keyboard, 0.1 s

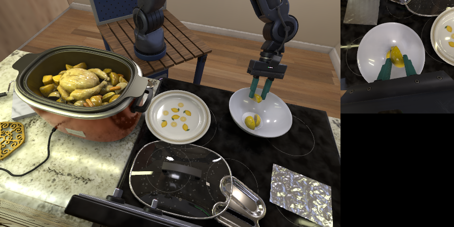R 343 500 445, -9 86 -51, -99 -4 11, 32. Camera 629, 3 82 58, 100 -4 0

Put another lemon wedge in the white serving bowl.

> a1 f6 s2 x3
